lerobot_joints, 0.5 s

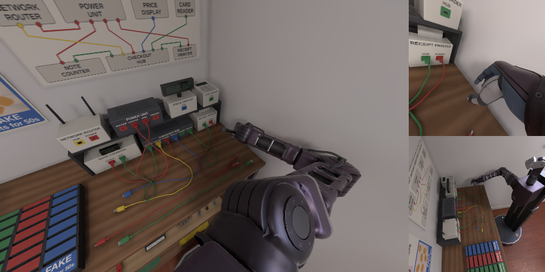R joints -53 53 44 116 16 -62 94, 298 -567 121, 35 -13 -93, 22 -95 21, 16, tips 12 19 105, 12 59 105, 5 36 62, -8 34 55, -18 32 50. Torso joints 698. Base. Head -52 45. Camera 99 -68 622, 44 -56 -71, -79 -61 0
{"j1.pos": -53.3, "j2.pos": 52.9, "j3.pos": 44.1, "j4.pos": 115.9, "j5.pos": 15.9, "j6.pos": -62.2, "j7.pos": 94.1, "grip.pos": 20, "thumb_x.pos": 12.5, "thumb_y.pos": 19.4, "thumb_z.pos": 104.7, "index_x.pos": 12.4, "index_y.pos": 59.5, "index_z.pos": 105.4, "middle_x.pos": 5.5, "middle_y.pos": 36.3, "middle_z.pos": 61.9, "ring_x.pos": -8.2, "ring_y.pos": 33.6, "ring_z.pos": 55.3, "little_x.pos": -17.9, "little_y.pos": 32.4, "little_z.pos": 49.7, "t1.pos": 698.4, "forward.pos": 0.0, "left.pos": 0.0, "turn_left.pos": 0.0, "pan.pos": -52.0, "tilt.pos": 45.0}

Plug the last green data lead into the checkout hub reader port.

{"j1.pos": -58.7, "j2.pos": 42.1, "j3.pos": 53.0, "j4.pos": 122.5, "j5.pos": 23.1, "j6.pos": -54.9, "j7.pos": 62.6, "grip.pos": 20, "thumb_x.pos": 12.6, "thumb_y.pos": 19.4, "thumb_z.pos": 104.7, "index_x.pos": 12.3, "index_y.pos": 59.7, "index_z.pos": 105.7, "middle_x.pos": 5.4, "middle_y.pos": 36.4, "middle_z.pos": 61.8, "ring_x.pos": -8.2, "ring_y.pos": 34.4, "ring_z.pos": 54.7, "little_x.pos": -17.2, "little_y.pos": 32.5, "little_z.pos": 49.7, "t1.pos": 698.4, "forward.pos": 0.1, "left.pos": 0.0, "turn_left.pos": 0.0, "pan.pos": -51.9, "tilt.pos": 44.9}
